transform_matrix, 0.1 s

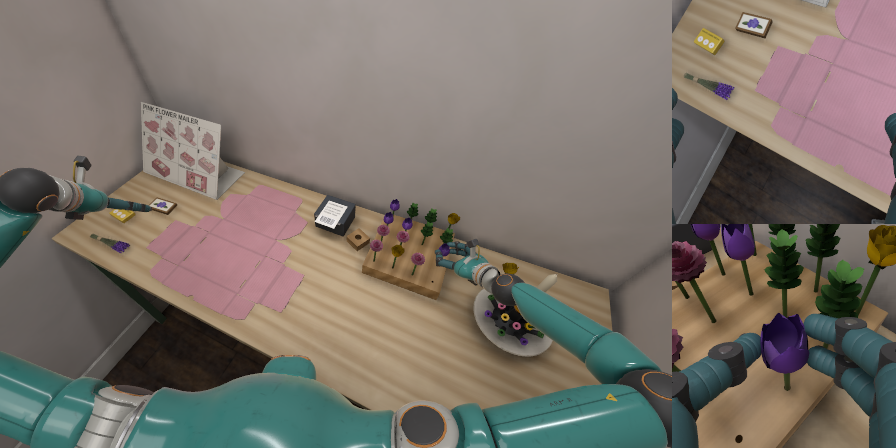R 558 -380 142, 78 37 -50, 44 -90 1, 26, tips 0 -22 145, 12 20 147, -12 22 146. L 457 465 386, 60 23 -77, 8 -97 -23, 126, tips 0 75 145, 12 -74 147, -12 -74 147. Base. Camera 6 -117 898, 64 7 -76, 9 -100 -2
right matrix: 0.446 0.436 0.782 0.558 0.223 -0.900 0.375 -0.380 0.867 0.008 -0.498 0.142; gripper: 0.026; thumb: 0.000 -0.022 0.145; index: 0.012 0.020 0.147; middle: -0.012 0.022 0.146
left matrix: 0.796 0.077 0.600 0.457 -0.080 -0.970 0.231 0.465 0.600 -0.232 -0.766 0.386; gripper: 0.126; thumb: 0.000 0.075 0.145; index: 0.012 -0.074 0.147; middle: -0.012 -0.074 0.147
base: 0.000 0.000 0.000

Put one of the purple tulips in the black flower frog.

right matrix: 0.446 0.437 0.781 0.558 0.224 -0.899 0.376 -0.380 0.867 0.007 -0.499 0.163; gripper: 0.010; thumb: 0.000 -0.019 0.144; index: 0.012 0.017 0.146; middle: -0.012 0.019 0.146
left matrix: 0.796 0.077 0.600 0.456 -0.080 -0.970 0.231 0.465 0.600 -0.231 -0.766 0.386
